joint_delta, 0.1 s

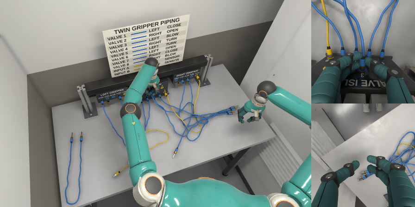R joints 129 69 -86 99 112 -92 -32, 497 -183 204, -1 0 -100, 1 100 0, 15, tips 0 -16 146, 12 16 146, -12 16 147. L joints 109 53 -76 43 95 -93 -47, 665 320 100, -1 1 -100, -47 88 1, 5, tips 0 11 145, 12 -9 146, -12 -12 146. Torso joints 406. Base. Camera -127 199 1128, 57 7 -82, 14 -99 2

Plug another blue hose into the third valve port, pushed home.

R499496499494500500498501t500500500i500501501m500501500 L502487498466494506482495t500474485i500520490m500521490 B500500500
